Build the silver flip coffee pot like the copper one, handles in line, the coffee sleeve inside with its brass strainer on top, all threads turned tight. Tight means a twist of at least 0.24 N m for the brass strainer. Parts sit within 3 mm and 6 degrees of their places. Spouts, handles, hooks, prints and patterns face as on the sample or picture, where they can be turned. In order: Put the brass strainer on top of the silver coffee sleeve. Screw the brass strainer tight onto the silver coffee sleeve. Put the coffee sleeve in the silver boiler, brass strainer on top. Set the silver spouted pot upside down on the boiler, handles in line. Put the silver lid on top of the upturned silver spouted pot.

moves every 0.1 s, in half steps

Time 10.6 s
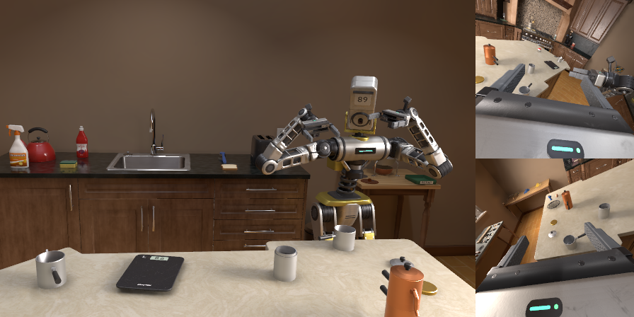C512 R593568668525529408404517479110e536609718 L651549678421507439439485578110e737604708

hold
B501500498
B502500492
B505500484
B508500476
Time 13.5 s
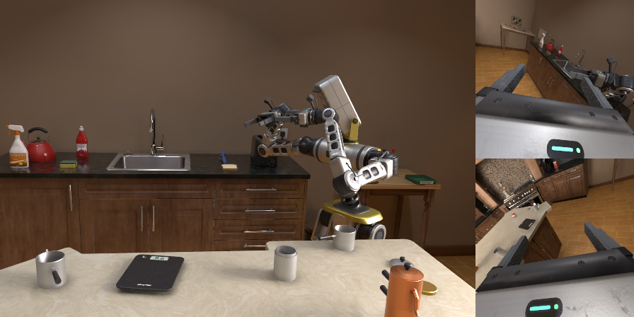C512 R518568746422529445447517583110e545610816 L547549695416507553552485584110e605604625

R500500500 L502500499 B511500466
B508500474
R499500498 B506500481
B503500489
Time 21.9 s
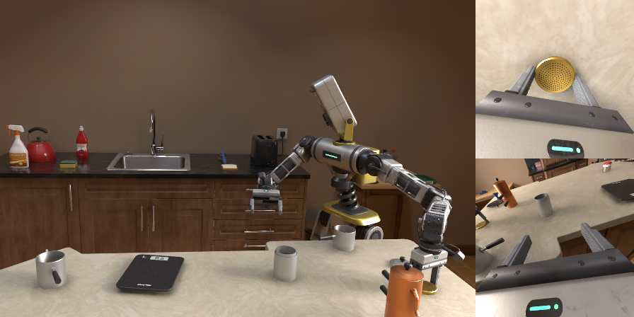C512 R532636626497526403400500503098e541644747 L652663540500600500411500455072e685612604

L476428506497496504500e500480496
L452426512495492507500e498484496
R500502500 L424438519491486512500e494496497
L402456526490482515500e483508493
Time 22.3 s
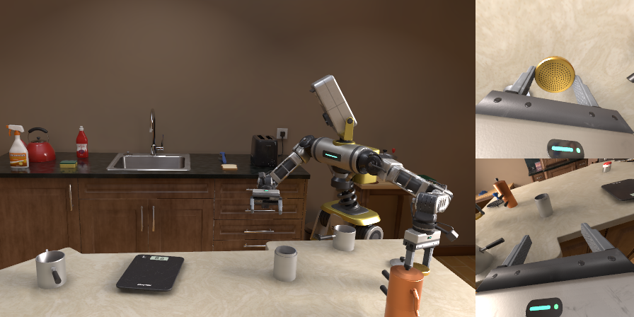C512 R532636626497526403400500503098e541644747 L643648542496600495414494450072e684609603

L392466527489480517500e476516493
L389468526489482517500e466522491
L389468526489482517500e457528492
L390468528488480516500e447528490
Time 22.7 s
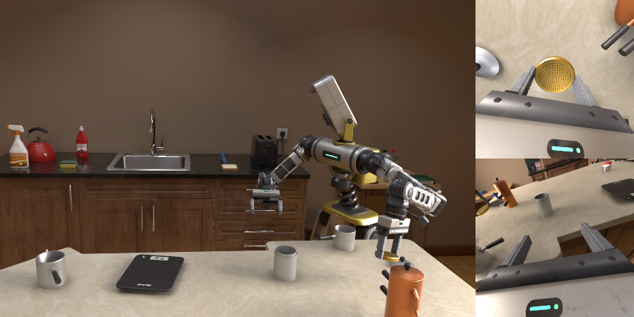C512 R532637626497526403400500503098e541644747 L622642547486598487422481441072e677613601

L392468527486480517500e441528491
L392468527487480518500
L391468525489480517500
L391468525488480516500
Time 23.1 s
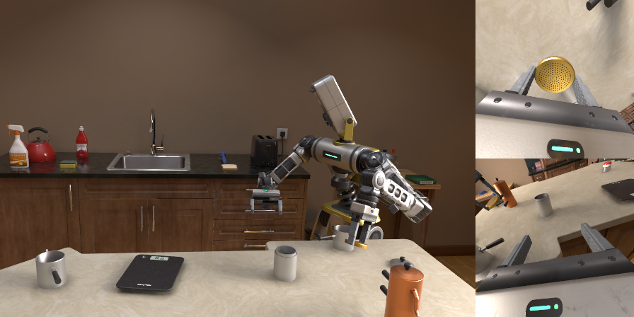C512 R532636626497526403400500503098e541644747 L596634553477594474436465432072e663619599

L393468526488482516500
L401470527488482516500
L418474521490486515500e445494500
L438482515492490511500e463490499
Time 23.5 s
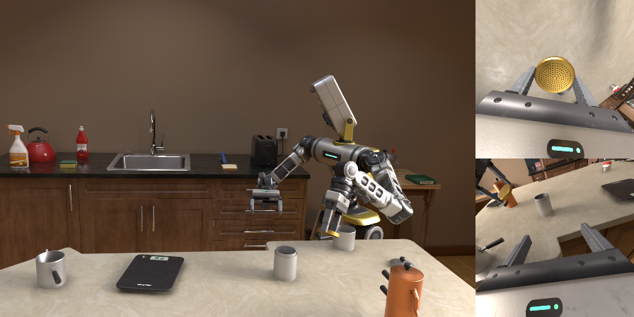C512 R532637626497526403400500503098e541644747 L575628558471588462449453428072e647620599

L467490506497494506500
hold
hold
hold
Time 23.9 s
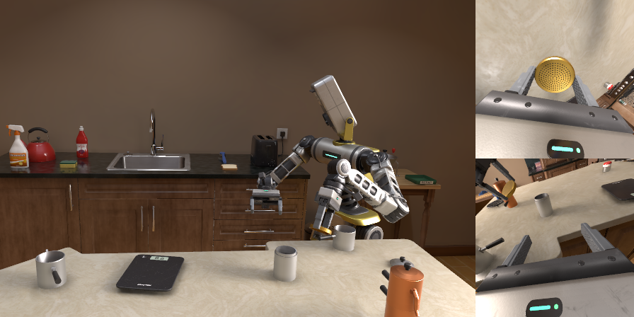C512 R532637626497526403400500503098e541644747 L570627559470587460453450427072e644619599

hold
B500500499
B504500492
B510500479
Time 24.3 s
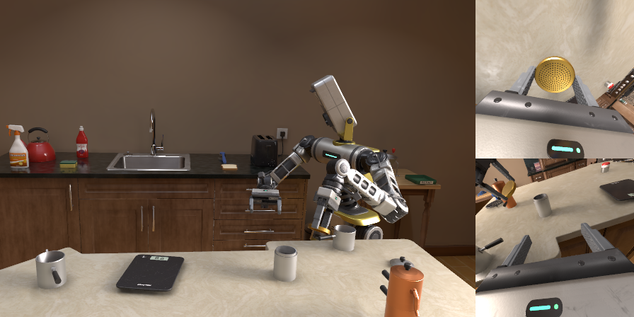C512 R530636627496526404400500504098e541644747 L568627559469587461452450428072e643619599

L496502500 B517499463
R496502500 L494502501499500498500 B523499449
R496500502 L495500503 B528499438
R496500502 B531498431
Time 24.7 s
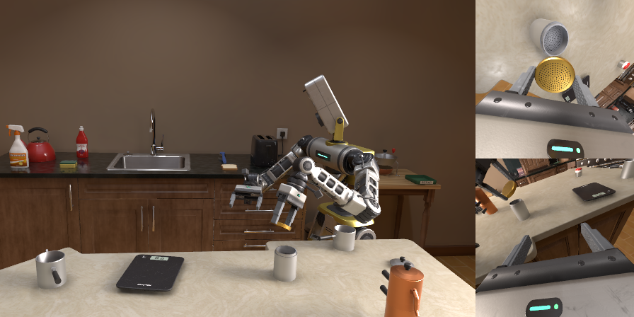C512 R506636640481526405402500520098e537644756 L533627567464587466441450437072e617619594

L498500501 B533498428
R499500503 B533498428
B531498432
B527498440
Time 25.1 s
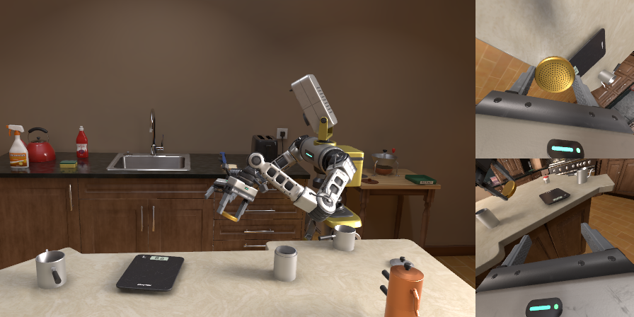C512 R482637660464526411407500538098e534644770 L494627584458587473430450449072e578619595

B522499451
L504498498 B515499465
R503500496 B508499480
B504500494
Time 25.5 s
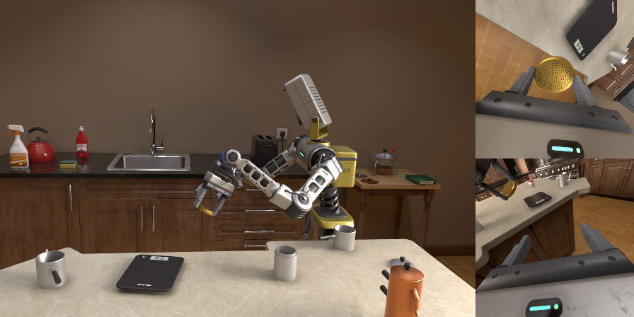C512 R469637674454526415412500548098e533644778 L473627597455587478425450457072e557619599

R503498496 L504498498 B507500501
B514500504
R497502499 B523500505
B532501506
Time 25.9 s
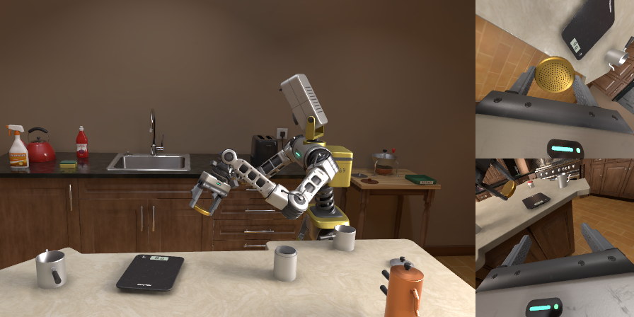C512 R463636672455526415412500547098e527644776 L468627595455587477425450456072e553619598

L499502498 B540501507
B547500508
B553500509
B558500511
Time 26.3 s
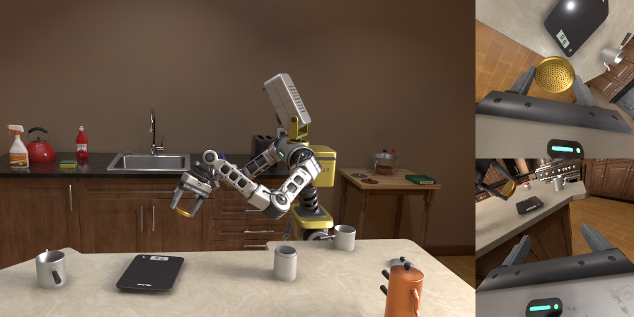C512 R444636666457526414411500545098e507644773 L450627589456587476426450454072e537619595

B562501512
B566501513
B569501513
B571501513
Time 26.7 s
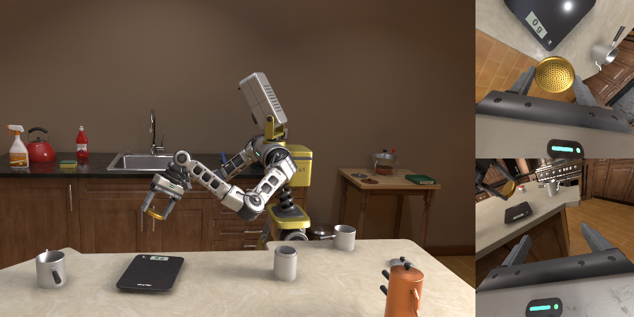C512 R417636657460526412409500541098e477644766 L427627581457587475428450452072e514619590

B572501513
B572501513
B570501513
B568501513
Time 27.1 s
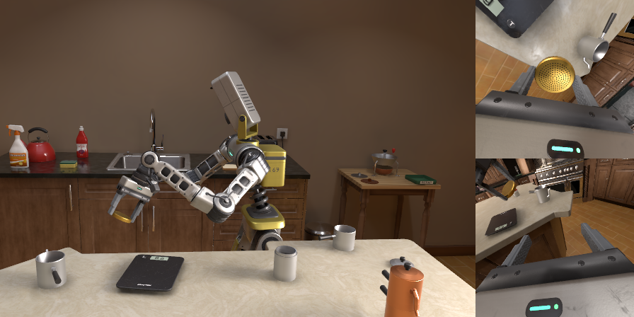C512 R389637647464526411407500538098e444644758 L402627571458587473430450449072e488619583

B565501513
B561500512
B556500510
B550500509
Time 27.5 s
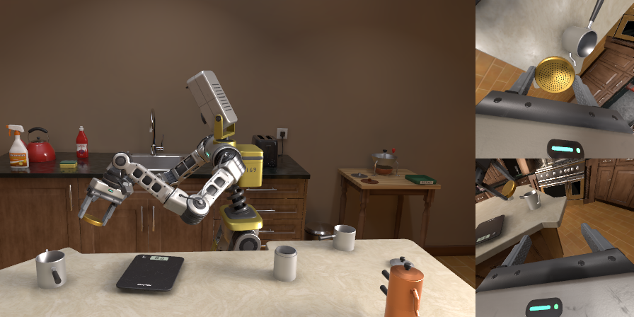C512 R365637638467526409406500534098e416644750 L381627562459587472432450446072e466619577

B544501508
B537501507
B529500506
B521500504
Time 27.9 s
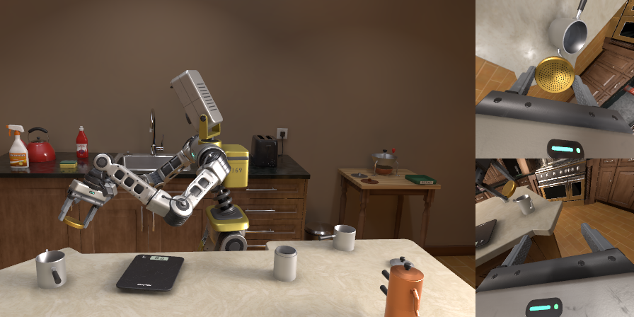C512 R353637632468526409406500533098e399644745 L370627556460587471433450445072e453619572

B513500502
B505500501
B500500504
B499500511
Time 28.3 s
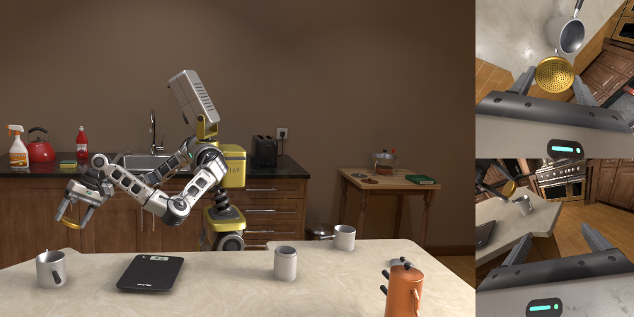C512 R351636630469526408405500532098e396644743 L369627555460587470433450444072e451619571

B500500519
B501500526
L502500499 B501500533
R502500499 B500500540
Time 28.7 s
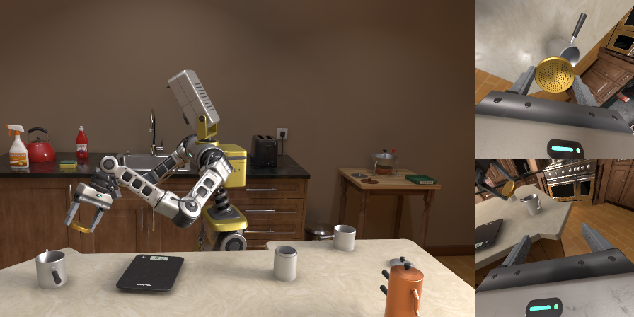C512 R357637619477526406403500524098e392644737 L381627546463587467438450439072e460619570

Re495494503 B500500546
L502500499 B500500552
B500500558
R501498497 B500500563
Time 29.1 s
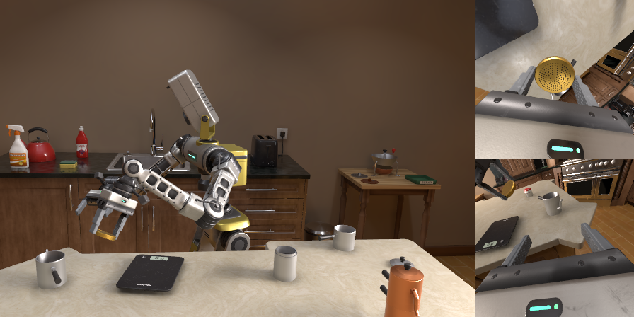C512 R368637603490526404401500510098e386644724 L402627534467587462447450431072e479619568

B500500568
L502500499 B500500573
B500500576
L502500499500498500500 B500500579
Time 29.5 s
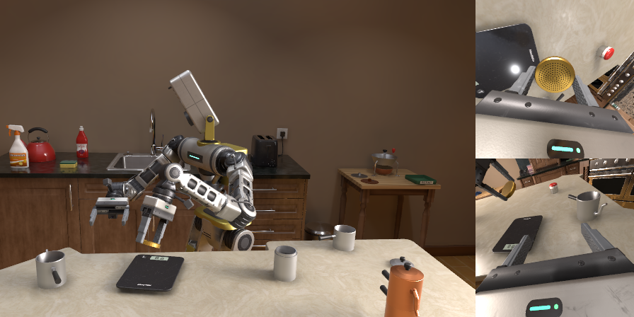C512 R393636579514526404401500486098e381643703 L443627520477587455466450420072e506619572

B500500582
B500500584
B500500585
B500500585
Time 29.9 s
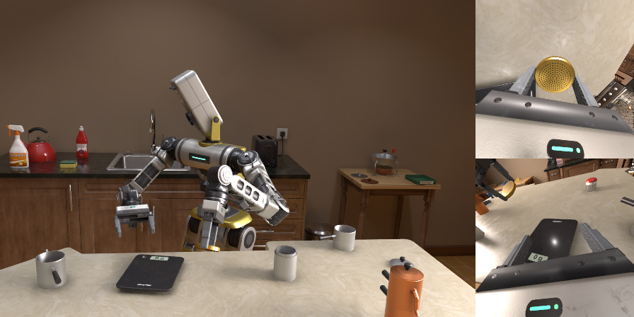C512 R424636562537526411408500462098e382643679 L487627517490587451487450414072e535619582

B500500585
B500500584
B500500583
B500500581
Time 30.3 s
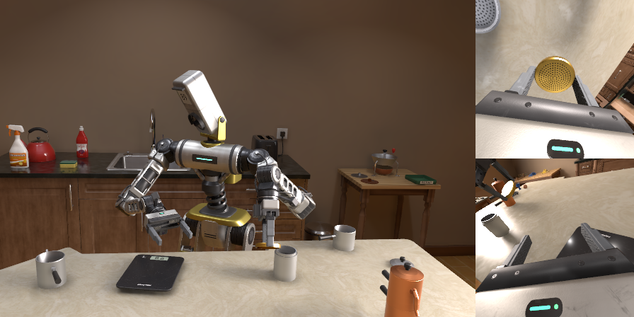C512 R459636553558526423420500440098e388643656 L531627525502587450509450414072e560619600

B500500579
B500500575
B500500571
B500500567
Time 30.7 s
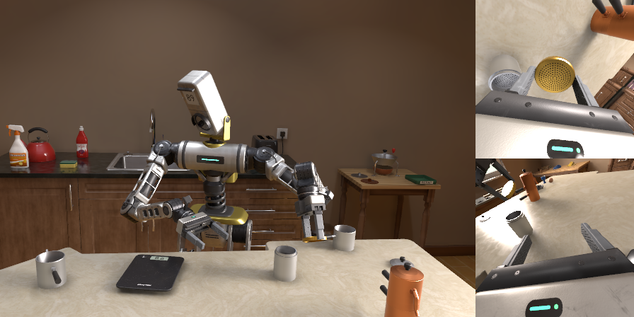C512 R486636552572526436433500425098e399643637 L563627539512587451525450417072e579619621

B500500562
L497500499 B500500557
R498500501 B500500551
B500500544
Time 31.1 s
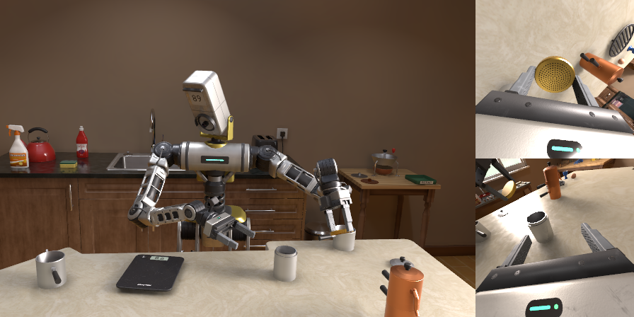C512 R513636556583526450449500414098e410644624 L590627557521587455541450423072e590619640

B500500537
R497500499 B500500531
B500500524
L499498498 B500500517
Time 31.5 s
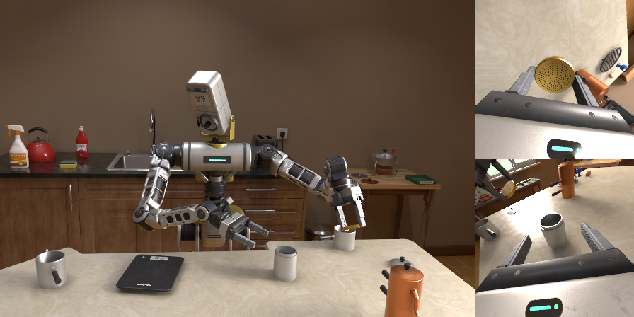C512 R523636559587526457456500410098e416644618 L600627567524587456547450427072e595619651

R497500499 L496498497500502500500 B500500509
hold
hold
hold
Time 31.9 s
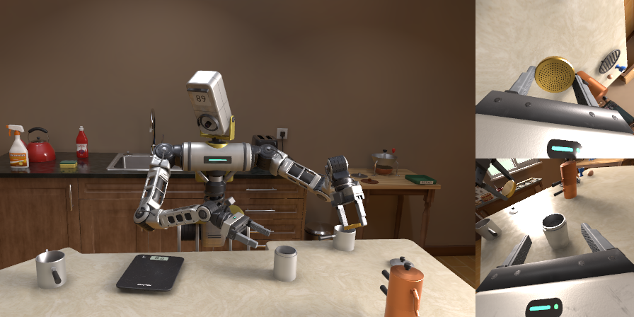C512 R525636560587526459457500410098e417643617 L602627568525587457547450427072e595619652

hold
R510518497
R521540493
R535560490
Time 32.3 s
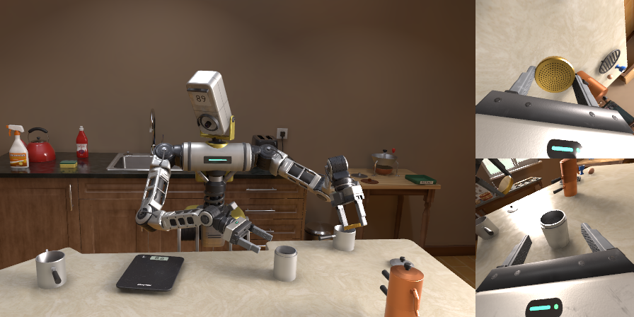C512 R527640559587526459457500410098e419644618 L602627568525587457547450427072e595619652

R544570485
R552564479
R556546474500502500500
R553526476
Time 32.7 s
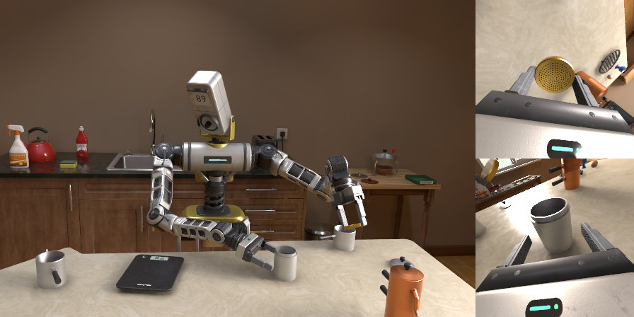C512 R538653555587526458457500410098e430644617 L602627568525587457547450427072e595619652

R541516480
R530510484
R521508489500500500500
R512502493
